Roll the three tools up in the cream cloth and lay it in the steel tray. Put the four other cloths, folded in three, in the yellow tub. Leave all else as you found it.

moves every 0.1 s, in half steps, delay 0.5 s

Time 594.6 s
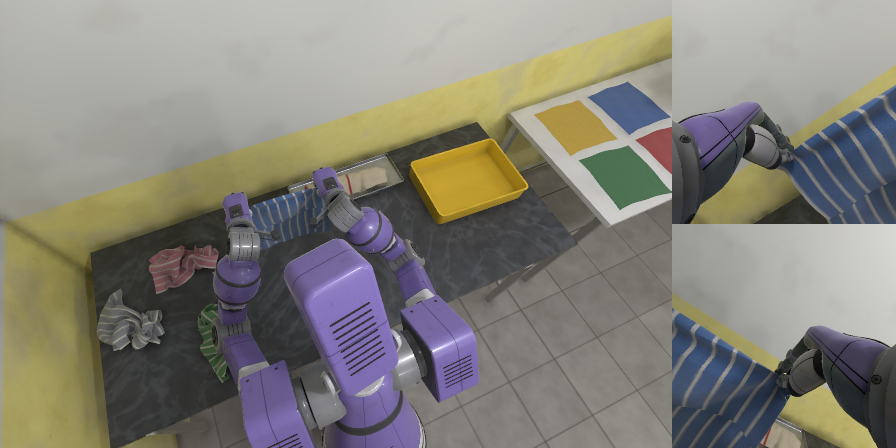C561 R485729408484587547471451582000t515542623i522552626m504551625r487547621e549756359 L430729389483587547529550418000t516458624i523446627m507449625r487453622e425760307

B500471500
B500470500
B500469500
B500468501
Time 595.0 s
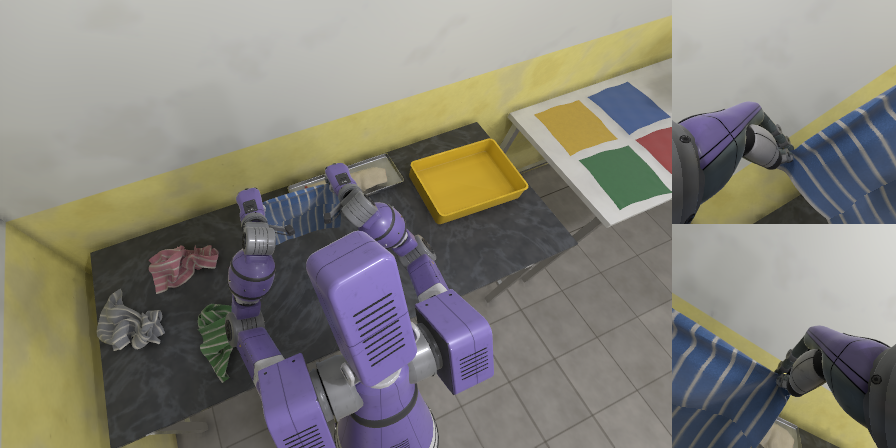C561 R494729412484587547471451582000t515542623i522552626m504551625r487547621e559756363 L439729393484587547529550418000t516458624i523446627m507449625r487453622e434760310

B500467501
B500465500
B500465500
B500464500
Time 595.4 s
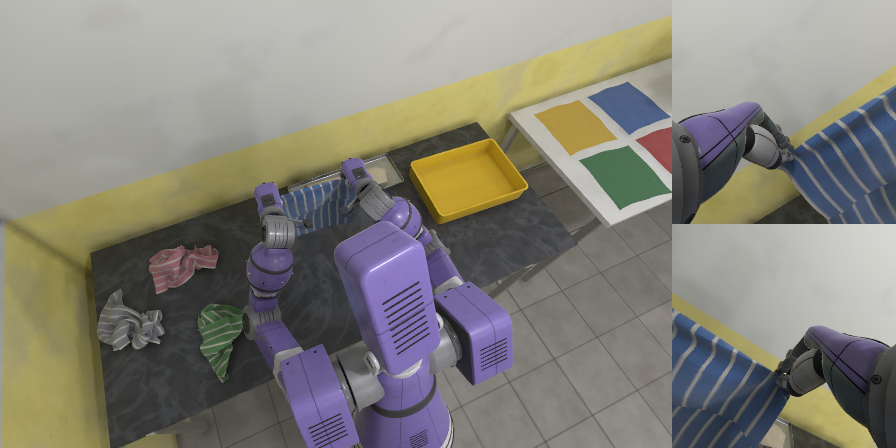C561 R506729417484587547471451582000t515542623i522552626m504551625r487547621e571756367 L451729397484587547529550418000t516458624i523446627m507449625r487453622e446760315

B500463500
B500462500
B500461500
B499460500
